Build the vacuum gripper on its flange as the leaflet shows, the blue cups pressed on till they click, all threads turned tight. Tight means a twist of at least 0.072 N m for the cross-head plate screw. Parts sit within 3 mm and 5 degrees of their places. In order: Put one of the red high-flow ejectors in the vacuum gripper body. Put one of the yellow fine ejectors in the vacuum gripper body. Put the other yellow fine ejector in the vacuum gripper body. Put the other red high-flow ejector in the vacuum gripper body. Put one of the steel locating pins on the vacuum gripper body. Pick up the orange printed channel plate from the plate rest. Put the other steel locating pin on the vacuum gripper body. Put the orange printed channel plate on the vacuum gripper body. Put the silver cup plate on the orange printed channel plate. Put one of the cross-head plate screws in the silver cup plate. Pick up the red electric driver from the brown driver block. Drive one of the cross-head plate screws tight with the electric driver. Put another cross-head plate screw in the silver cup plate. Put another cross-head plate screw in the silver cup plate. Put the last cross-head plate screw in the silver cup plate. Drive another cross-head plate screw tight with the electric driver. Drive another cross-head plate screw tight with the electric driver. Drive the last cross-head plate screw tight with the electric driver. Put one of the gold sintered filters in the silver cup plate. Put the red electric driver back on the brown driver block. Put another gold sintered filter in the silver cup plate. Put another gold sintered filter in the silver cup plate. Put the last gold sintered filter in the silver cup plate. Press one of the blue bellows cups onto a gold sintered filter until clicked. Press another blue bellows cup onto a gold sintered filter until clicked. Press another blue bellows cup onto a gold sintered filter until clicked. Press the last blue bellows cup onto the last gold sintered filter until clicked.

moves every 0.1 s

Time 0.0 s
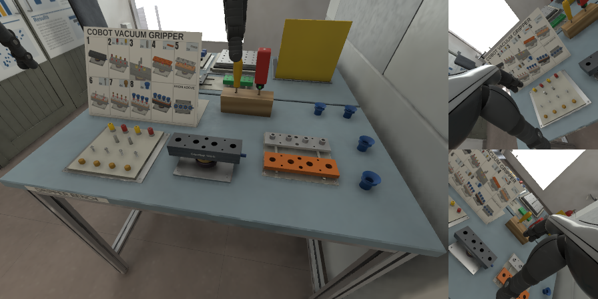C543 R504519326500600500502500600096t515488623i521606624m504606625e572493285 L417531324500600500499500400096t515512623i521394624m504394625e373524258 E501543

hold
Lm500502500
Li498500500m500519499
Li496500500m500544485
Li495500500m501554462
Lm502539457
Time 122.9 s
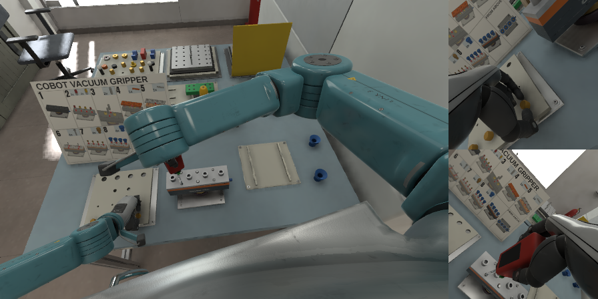C556 R467603317498600499476501597034t505521623i524567625m507573625e541558324 L431665297500600500513500401011t518472606i518434608m506457574e385584229 E483556

hold
hold
hold
Ri496482494
R501507500
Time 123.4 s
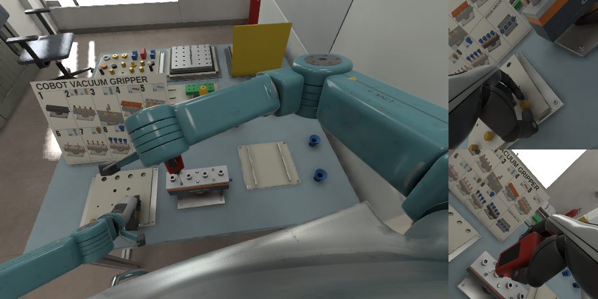C556 R467603317498600499475501597035t507520623i524567625m506572625e541558324 L431665297500600500513500401011t518472606i518434608m506457574e385584229 E483556

hold
hold
R502502500499500499500
R502498500499495499500
R501496500500492499500
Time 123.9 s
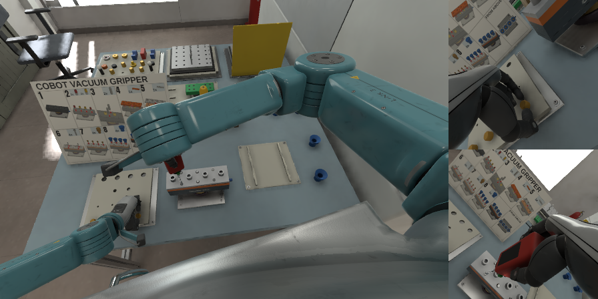C556 R468603316499600498470501595035t510520624i523568625m506572625e543557324 L431665297500600500513500401011t518472606i518434608m506457574e385584229 E483556

R500494500500490500500
R500492500500489500500
R499491500500490500500t518544481i498480493m500478491
R499489500500494500500t504542484m501480492
R499487499500498501500
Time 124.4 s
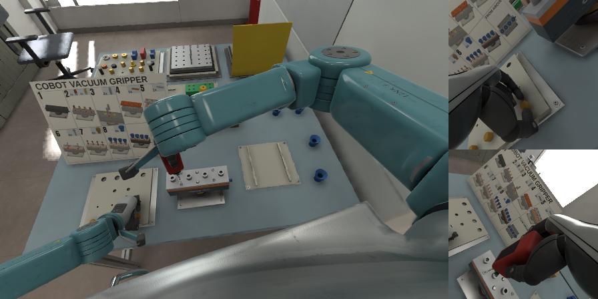C556 R468602316500600498451502587036t517519624i523570625m506570625e548556325 L431665297500600500513500401011t518472606i518434608m506457574e385584229 E483556

R498487499500500501500
R501497499
hold
hold
hold
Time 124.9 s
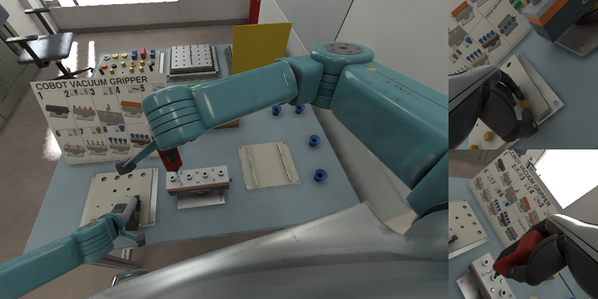C556 R468599317499600498450501587035t516519624i522570625m507570625e548554326 L431665297500600500513500401011t518472606i518434608m506457574e385584229 E483556

Rt505542483
R500500499
R501500499
hold
hold
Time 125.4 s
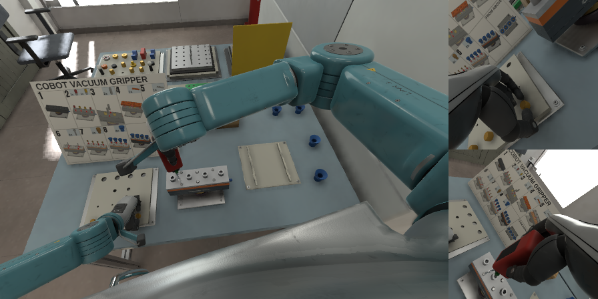C556 R468599316500600498451501587035t516519624i522570625m507570625e548555326 L431665297500600500513500401011t518472606i518434608m506457574e385584229 E483556

hold
R499492505500505500500e496493501
R498486511500510500500e492490501
R498488516500515500500e490493500
R498496519500517500500e489498498
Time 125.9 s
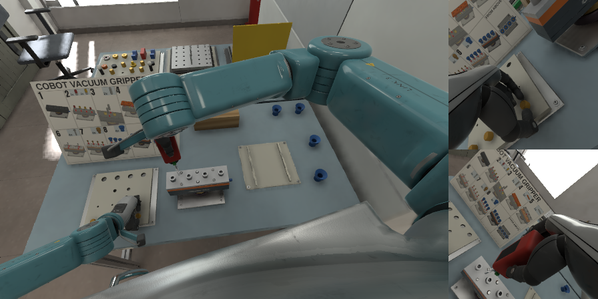C556 R467596321499600498466502594035t516519624i522570625m507570625e545552326 L431665297500600500513500401011t518472606i518434608m506457574e385584229 E483556

R498505517500515499500
R498511512500511500500
R500509506501506500500
hold
R500499500500500500500
hold
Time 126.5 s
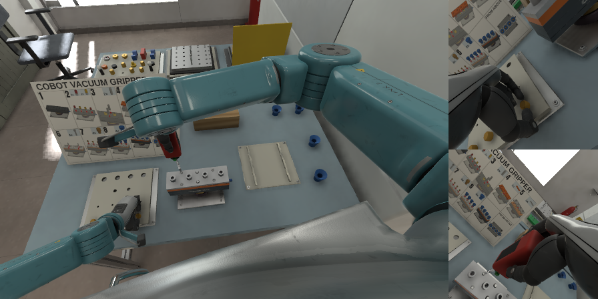C556 R467599326499600498479501598035t516520624i522570625m507570625e542554325 L431665297500600500513500401011t518472606i518434608m506457574e385584229 E483556

hold
R500501499
R499503499501500500500
R499504499
R500504500
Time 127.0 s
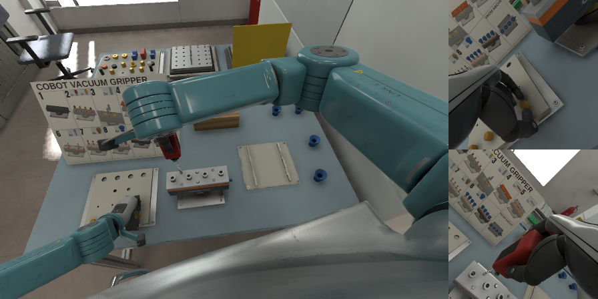C556 R466601326499600499479501598035t516520624i522570625m507570625e542555325 L431665297500600500513500401011t518472606i518434608m506457574e385584229 E483556

R500505500
R500505500
R500505500
R501506500t505542483
R501506500
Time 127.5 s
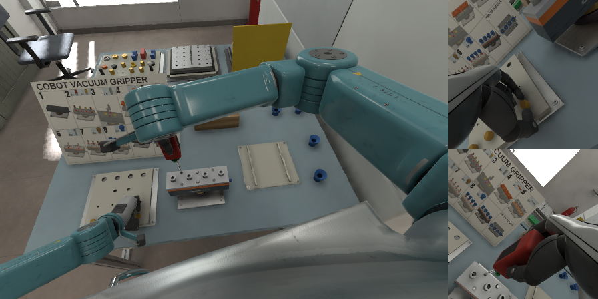C556 R466602326499600499479500598035t516520624i522570625m507570625e542556325 L431665298500600500513500401011t518472606i518434608m506457574e385584229 E483556

hold
hold
hold
hold
hold
